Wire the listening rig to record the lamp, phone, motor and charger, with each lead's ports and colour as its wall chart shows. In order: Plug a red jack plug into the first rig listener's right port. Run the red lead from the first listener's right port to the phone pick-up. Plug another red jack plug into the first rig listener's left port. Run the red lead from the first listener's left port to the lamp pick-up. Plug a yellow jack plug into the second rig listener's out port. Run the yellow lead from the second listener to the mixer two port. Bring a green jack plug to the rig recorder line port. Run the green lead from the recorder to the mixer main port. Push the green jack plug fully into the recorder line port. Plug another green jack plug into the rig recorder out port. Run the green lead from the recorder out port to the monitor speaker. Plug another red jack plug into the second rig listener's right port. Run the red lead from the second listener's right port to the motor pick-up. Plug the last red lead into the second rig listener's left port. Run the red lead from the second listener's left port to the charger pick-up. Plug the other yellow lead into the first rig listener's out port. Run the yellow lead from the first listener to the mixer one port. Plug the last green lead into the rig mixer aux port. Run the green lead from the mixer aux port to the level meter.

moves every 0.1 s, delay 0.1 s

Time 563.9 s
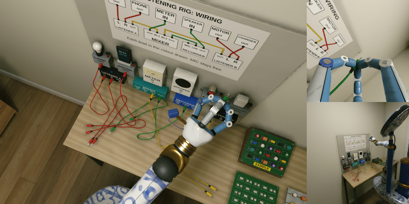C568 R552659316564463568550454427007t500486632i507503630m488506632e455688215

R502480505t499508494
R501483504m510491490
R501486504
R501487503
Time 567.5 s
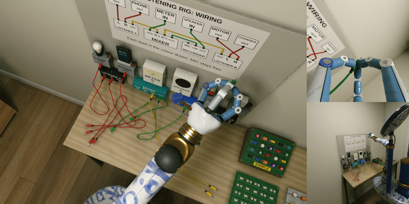C568 R553644320563462568550453427008t500486632i508504632m488506632e459687220

hold
hold
hold
hold
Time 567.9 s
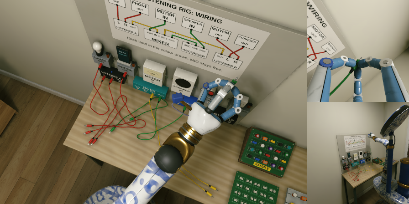C568 R553644320563462568550453427008t500486632i508504632m488506632e459687220

hold
hold
hold
hold
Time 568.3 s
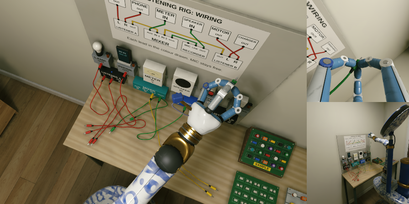C568 R553644320563462568550453427008t500486632i508504632m488506632e459687220

hold
hold
hold
hold
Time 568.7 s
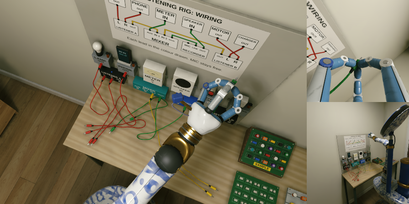C568 R553644320563462568550453427008t500486632i508504632m488506632e459687220

hold
hold
hold
hold
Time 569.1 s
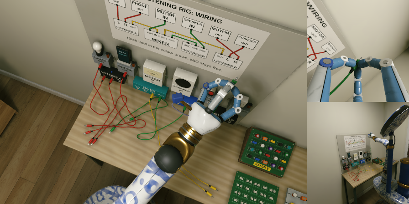C568 R553644320563462568550453427008t500486632i508504632m488506632e459687220

hold
hold
hold
hold
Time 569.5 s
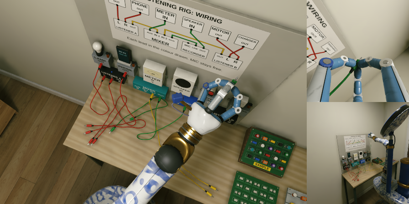C568 R553644320563462568550453427008t500486632i508504632m488506632e459687220

hold
hold
hold
hold
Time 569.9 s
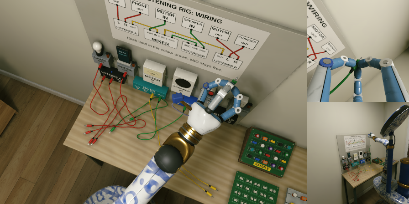C568 R553644320563462568550453427008t500486632i508504632m488506632e459687220

hold
hold
hold
hold
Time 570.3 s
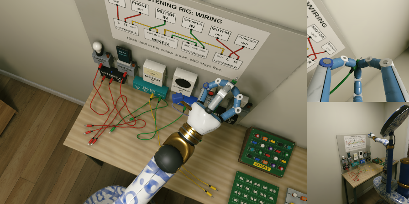C568 R553644320563462568550453427008t500486632i508504632m488506632e459687220

hold
hold
hold
hold
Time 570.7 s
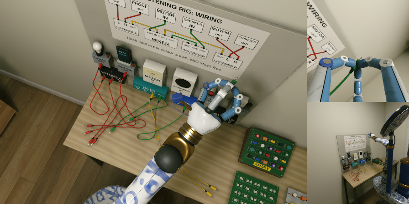C568 R553644320563462568550453427008t500486632i508504632m488506632e459687220

hold
hold
hold
hold
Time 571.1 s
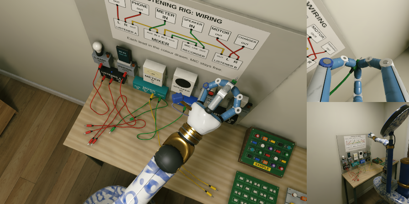C568 R553644320563462568550453427008t500486632i508504632m488506632e459687220

hold
hold
hold
hold
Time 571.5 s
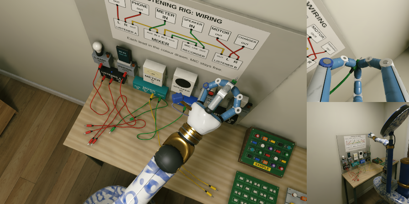C568 R553644320563462568550453427008t500486632i508504632m488506632e459687220

hold
hold
hold
hold
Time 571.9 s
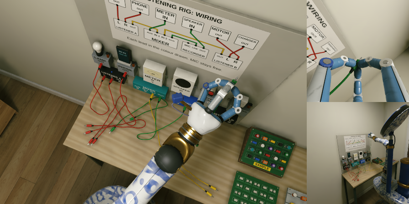C568 R553644320563462568550453427008t500486632i508504632m488506632e459687220

hold
hold
hold
hold
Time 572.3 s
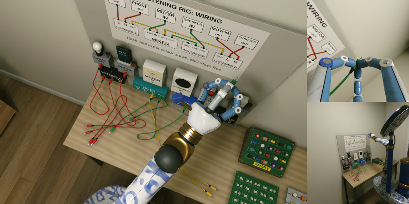C568 R553644320563462568550453427008t500486632i508504632m488506632e459687220

hold
hold
hold
hold
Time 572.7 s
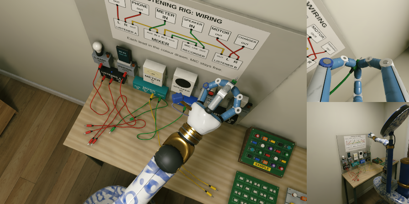C568 R553644320563462568550453427008t500486632i508504632m488506632e459687220

hold
hold
hold
hold
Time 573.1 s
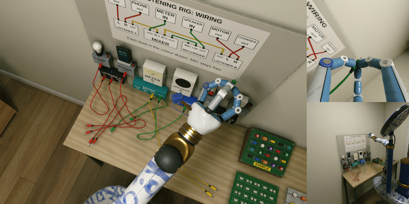C568 R553644320563462568550453427008t500486632i508504632m488506632e459687220

hold
hold
hold
hold
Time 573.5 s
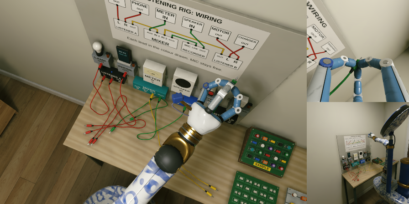C568 R553644320563462568550453427008t500486632i508504632m488506632e459687220

hold
hold
hold
hold
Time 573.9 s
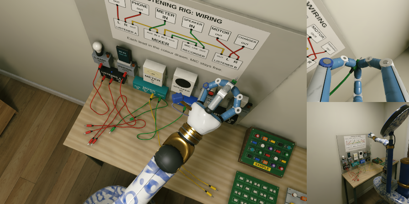C568 R553644320563462568550453427008t500486632i508504632m488506632e459687220

hold
hold
hold
hold
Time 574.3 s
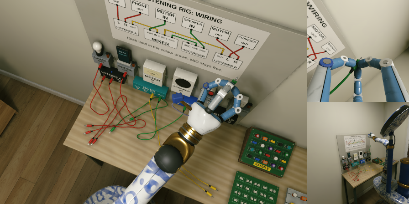C568 R553644320563462568550453427008t500486632i508504632m488506632e459687220

hold
hold
hold
hold
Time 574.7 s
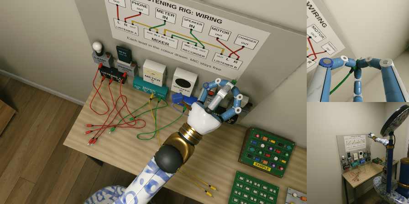C568 R553644320563462568550453427008t500486632i508504632m488506632e459687220

hold
hold
hold
hold
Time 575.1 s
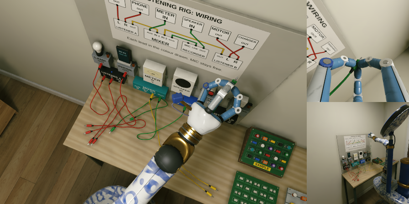C568 R553644320563462568550453427008t500486632i508504632m488506632e459687220

hold
hold
hold
hold
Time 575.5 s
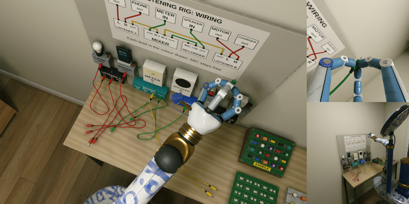C568 R553644320563462568550453427008t500486632i508504632m488506632e459687220

hold
hold
hold
hold
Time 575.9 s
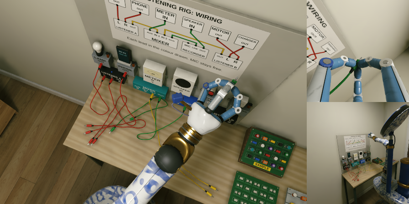C568 R553644320563462568550453427008t500486632i508504632m488506632e459687220

hold
hold
hold
hold
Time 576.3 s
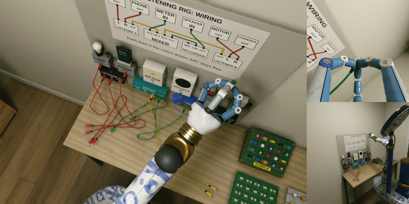C568 R553644320563462568550453427008t500486632i508504632m488506632e459687220

hold
hold
hold
hold
